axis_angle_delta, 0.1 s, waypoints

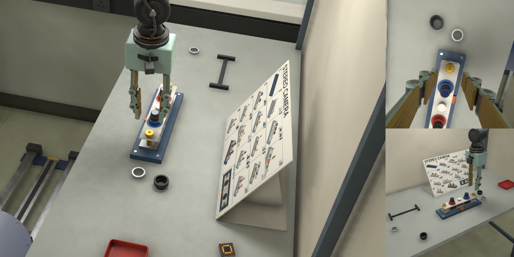R 639 197 956, 0 1 -100, -100 -6 0, 55. Base. Camera 890 -829 1851, -9 74 -67, 98 19 8

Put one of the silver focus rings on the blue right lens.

position: 0.0 -5.1 -1.0; rotation: -0.39 0.20 0.90 1.2
base: 0.0 0.0 0.0
